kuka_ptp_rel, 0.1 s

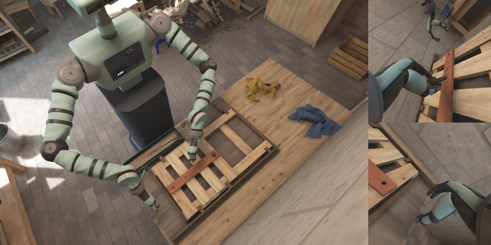R joints 60 58 -73 85 61 -54 73, 582 -284 124, 0 0 -100, 100 -3 0, 56, tips 12 5 105, 20 74 106, 6 74 105. L joints 54 30 -61 82 51 -36 19, 557 -15 135, 31 -17 -93, -53 79 -32, 9, tips 13 -24 104, 13 -53 105, 5 -38 53. Torso joints 336. Base. Camera 823 -211 1085, -41 27 -87, 64 76 -7

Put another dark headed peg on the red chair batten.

R: GRIP(55.9)
L: PTP_REL {A1 1.01, A2 -1.25, A3 -1.06, A4 -1.15, A5 -1.17, A6 0.76, A7 -2.07}
L: GRIP(0.0)
